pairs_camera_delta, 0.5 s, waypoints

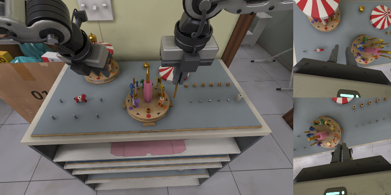R 87 -50 393, 0 53 85, 100 -4 3, 4. L -138 -78 444, 12 25 96, 97 19 -17, 23. Base. Head -2 48. Camera 431, 0 -67 -74

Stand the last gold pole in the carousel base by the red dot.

R: position x=-67 y=+25 z=+5 rotation rx=-0.1 ry=-0.2 rz=+0.1 grip=-4 | L: position x=-64 y=+26 z=+28 rotation rx=-1.8 ry=+28.1 rz=+33.1 grip=+3 | base forward=+0 left=+0 turn_left=+0.0 | head pan=-0.1 tilt=+0.0
